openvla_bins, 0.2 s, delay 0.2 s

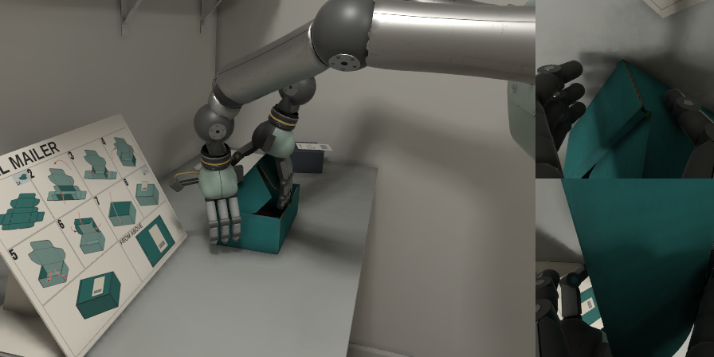R -28 12 1016, -37 84 39, 89 44 -11, 126, tips 0 -76 145, 23 74 147, 0 73 147, -23 72 147. L -103 94 988, -1 85 53, -29 -51 81, 79, tips 0 49 145, 23 -47 147, 0 -47 147, -23 -48 147. Base. Camera 1325, 7 -94 -33

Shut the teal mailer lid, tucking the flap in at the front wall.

128 128 128 128 128 128 255 128 128 128 128 128 128 128 129 128 128 129 128 128 128 128 128 128 128 154 128 128 128 128 128 128 128 128 128 128 128 128 128 128 128
